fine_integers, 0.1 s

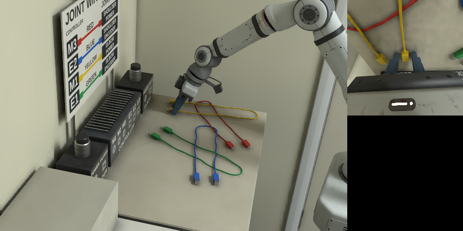R 706 5 17, 39 14 -91, -34 94 0, 29. Camera 103 1393 868, 35 -79 -50, -90 -43 6
70556,490,1652,-4700,26720,1058,2886

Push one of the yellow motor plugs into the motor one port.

70488,526,1631,-4697,26718,1058,0
